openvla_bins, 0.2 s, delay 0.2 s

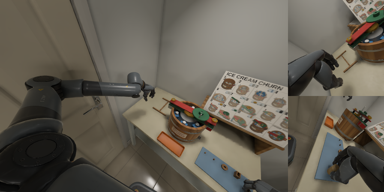R 541 497 485, 0 74 68, -43 -61 67, 18, tips 17 28 123, 25 65 124, 6 61 125, -13 41 67. L 35 12 701, 2 73 68, -71 49 -50, 36, tips 17 -21 123, 26 -73 125, 6 -73 125, -13 -41 66. Base. Camera 742, 0 -74 -67

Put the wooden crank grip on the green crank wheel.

128 128 128 128 128 128 2 128 134 126 128 127 127 128 127 126 128 128 127 128 128 128 128 128 128 96 128 128 128 128 128 128 128 128 128 128 128 128 128 128 128
